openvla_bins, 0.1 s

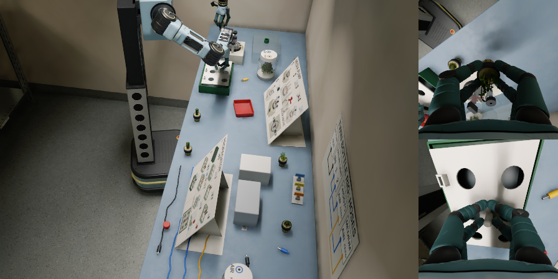R 64 -433 2290, -14 68 72, 98 21 -1, 0, tips 19 -8 131, 19 6 130, -19 14 131, -19 -15 131. L 82 -742 2495, -2 70 72, 62 -55 56, 18, tips 19 17 130, 19 -17 130, -19 -19 131, -19 19 130. Base. Camera 1425, 2 -70 -71

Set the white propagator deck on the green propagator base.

128 128 128 128 128 128 0 128 128 128 128 128 128 128 128 128 128 128 128 128 128 128 128 128 128 6 128 128 128 128 128 128 128 128 128 128 128 127 128 128 128
